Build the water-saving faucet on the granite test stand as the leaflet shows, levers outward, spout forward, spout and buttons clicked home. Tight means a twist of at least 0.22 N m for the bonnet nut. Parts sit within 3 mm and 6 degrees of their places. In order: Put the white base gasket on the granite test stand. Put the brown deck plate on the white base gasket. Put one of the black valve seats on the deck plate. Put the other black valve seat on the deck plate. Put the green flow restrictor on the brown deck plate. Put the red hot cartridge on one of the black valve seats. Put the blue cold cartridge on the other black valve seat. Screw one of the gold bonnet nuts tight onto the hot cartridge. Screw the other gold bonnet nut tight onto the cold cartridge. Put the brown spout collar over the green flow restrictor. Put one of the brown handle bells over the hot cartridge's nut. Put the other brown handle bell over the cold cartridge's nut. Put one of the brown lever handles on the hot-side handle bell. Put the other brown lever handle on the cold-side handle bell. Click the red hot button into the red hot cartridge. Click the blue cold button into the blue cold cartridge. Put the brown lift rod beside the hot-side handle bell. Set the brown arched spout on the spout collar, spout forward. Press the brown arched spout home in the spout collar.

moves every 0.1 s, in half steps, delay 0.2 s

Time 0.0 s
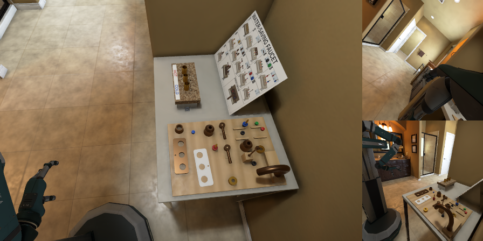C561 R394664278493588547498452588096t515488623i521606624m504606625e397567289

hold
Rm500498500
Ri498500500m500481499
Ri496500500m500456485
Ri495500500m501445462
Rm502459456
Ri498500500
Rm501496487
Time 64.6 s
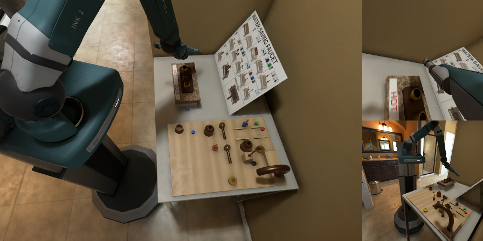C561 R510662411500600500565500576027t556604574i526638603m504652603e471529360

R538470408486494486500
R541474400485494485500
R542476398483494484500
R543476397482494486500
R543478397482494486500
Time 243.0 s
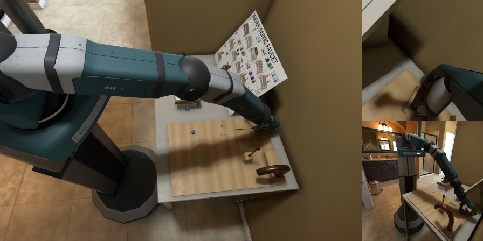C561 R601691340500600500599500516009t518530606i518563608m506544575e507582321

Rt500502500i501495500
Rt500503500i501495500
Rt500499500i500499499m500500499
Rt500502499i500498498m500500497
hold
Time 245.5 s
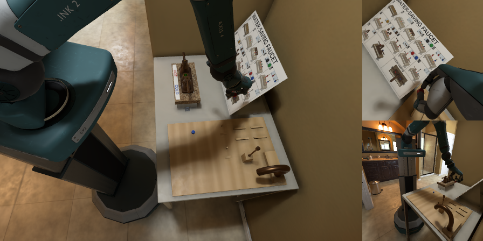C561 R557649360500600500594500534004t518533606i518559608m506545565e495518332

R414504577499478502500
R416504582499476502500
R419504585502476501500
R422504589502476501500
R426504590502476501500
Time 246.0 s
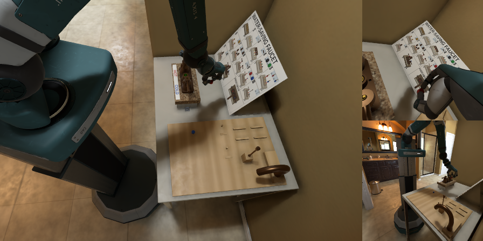C561 R535650378500600500585500552004t518533606i518559608m506545565e488515344

R429504592500476500500
R431504593500476500500
R438504587499478502500
R447504575500482500500
R462502556502486501500
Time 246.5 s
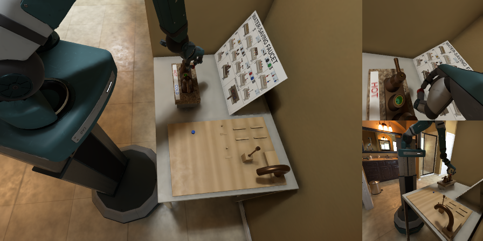C561 R516652403500600500571500570004t518533606i518559608m506545565e477516359

R473500539502492501500t500502499
R486500522500496500500t499501499i500497498m500500501
R494500508500498500500m500499502
hold
Rt500501499m500500502
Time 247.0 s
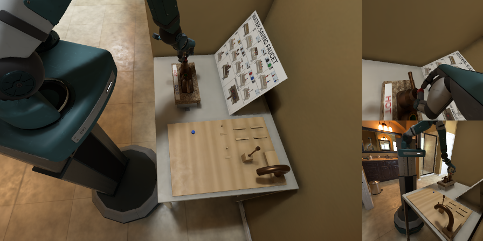C561 R510652411500600500566500575004t518533607i518559608m506545565e474517363

hold
hold
hold
R498506499t500502498i501496498
R497514501i501495498m500500499
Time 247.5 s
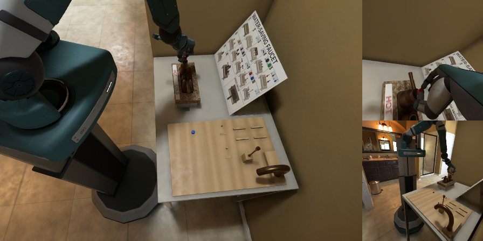C561 R510652412500600500566500575004t518533606i518559608m506544568e473517363

R499516502t500503498m500500498
R502514501m500500497
R500508500
Rt500504498i501494497m500501498
Ri501493496m500501498
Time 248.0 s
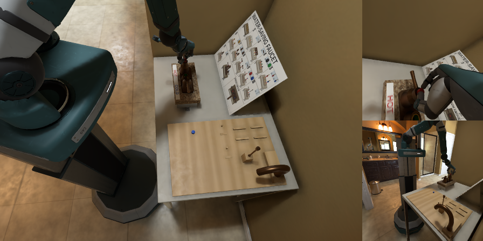C561 R510654412500600500566500575004t518533606i518559608m506544565e474519364

R500506500t500505498i501492496
Rt501506497i502491495
R500500500t501507497i502490495
hold
hold
hold
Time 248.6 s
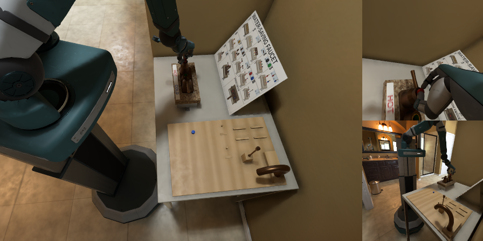C561 R510655412500600500566500575004t518533606i518559608m506545563e474519364

R500500500
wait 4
Rt500503498i501495497
Rt500499500i500501500
Rt500497500i500502500
Rt500495502i499505500
Rt500493500i499509499m500499503
Rt500496500i499507499m500500506
Rm500500506
Ri500501500m500500506
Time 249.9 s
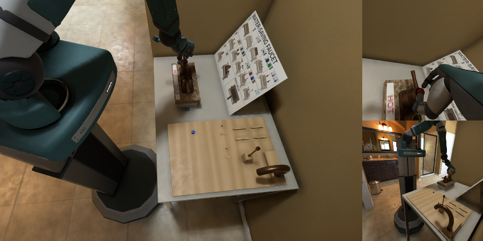C561 R510655412500600500566500576011t517528607i518564608m506545564e474519364

R501490492m500499505
R501474481500504500500m500499504
R506472455500508500500m500499503
R510484424500514500500
R513496401500518500500
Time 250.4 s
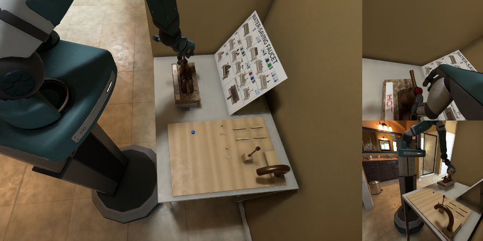C561 R510652410500600500566500575015t518526607i517568608m506544573e474517363

R515504391500520500500
R516506388500522500500
R518510384498524499500
R519512382497526501500
R518512380497526501500
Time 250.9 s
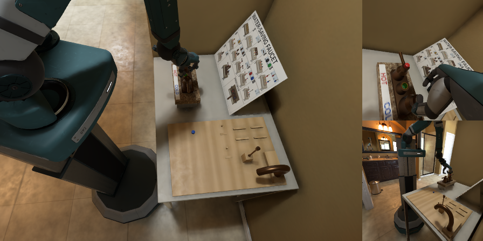C561 R513651384500600501578499562014t518526607i517568608m506543574e481512351

R517516381498528499500
R516524383500528500500
R516540388500528500500
R518556395498528499500
R513576410498524499500
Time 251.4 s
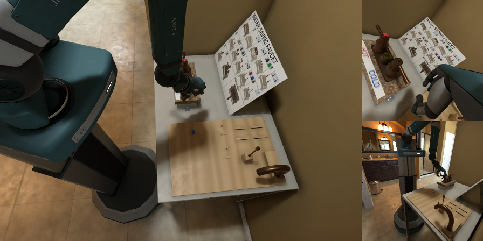C561 R517655357500600501590500544014t518526607i517568608m506543574e490514340

R510592428498518499500
R507596451498512499500
R506592470500508500500
R502576484
R500554494
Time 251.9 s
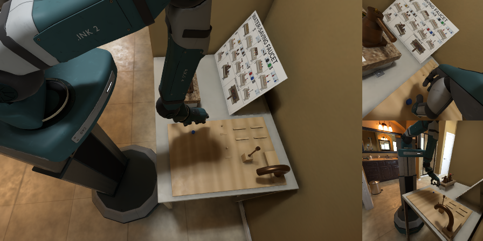C561 R520675338500600500597500526014t518526607i517568608m506543574e504534329

R499530497
R501512498
hold
hold
hold
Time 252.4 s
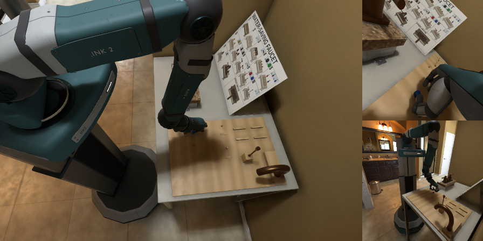C561 R520687336500600500597500524014t518526607i517568608m506543574e507547328

R498508499
R496516498500500500500
R496518498
R499516497
hold
hold
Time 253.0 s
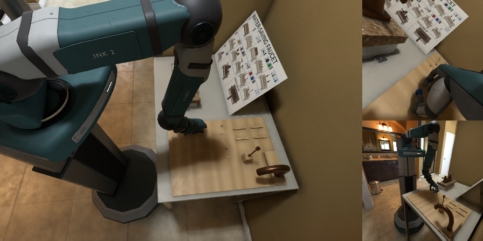C561 R520690336500600500597500524014t518526607i517568608m506543574e508550328

hold
Rt500505500i500495500
hold
R500500500i501495500
Ri501495500
Rt500501500i501495500
